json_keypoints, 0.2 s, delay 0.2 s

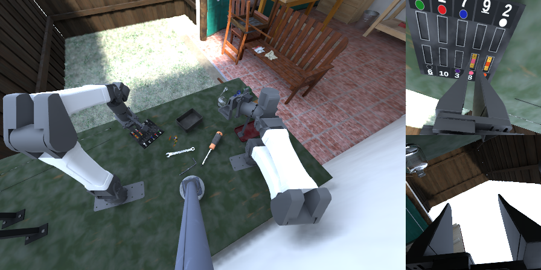R 288 -235 986, 84 50 -22, -47 86 20, 75. L 344 200 877, 7 5 -100, -54 84 0, 12. Camera -96 -18 1478, 48 -13 -87, -27 -96 0
{"right": {"points": [187.4, -295.0, 1012.3, 310.0, -275.8, 976.9, 265.8, -193.8, 995.6]}, "left": {"points": [335.5, 194.8, 996.9, 334.8, 213.8, 877.3, 352.4, 186.8, 877.3]}}

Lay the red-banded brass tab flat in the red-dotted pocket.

{"right": {"points": [187.3, -295.0, 1012.2, 309.9, -275.8, 976.7, 265.7, -193.8, 995.4]}, "left": {"points": [318.7, 150.5, 1018.8, 321.3, 167.4, 899.0, 329.2, 136.1, 899.1]}}
